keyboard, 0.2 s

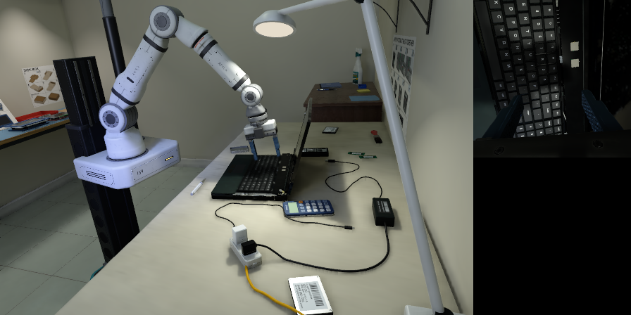R 75 402 1078, 17 98 -4, 96 -18 -22, 73. Base. Camera 505, -3 35 94, 100 9 0

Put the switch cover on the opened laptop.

> a31 r27 w9 z36
